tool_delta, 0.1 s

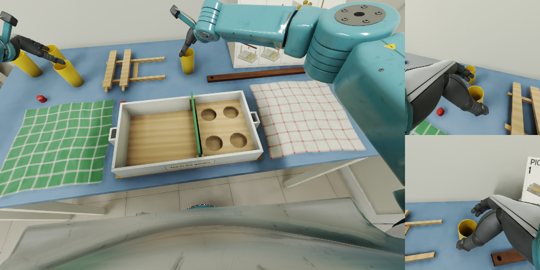R -57 365 573, -54 82 20, 35 0 94, 80, tips 15 -1 124, 21 94 125, 4 94 125. L -508 345 491, 33 81 49, 80 4 -60, 80, tips 15 1 125, 21 -94 126, 4 -94 125. Base. Camera 489, 0 88 47, 100 0 0

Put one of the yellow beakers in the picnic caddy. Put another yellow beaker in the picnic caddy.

R492505517499500501501t500500500i500500500m500500500 L487482519502497490501t500500500i500499500m500501500 B500500500
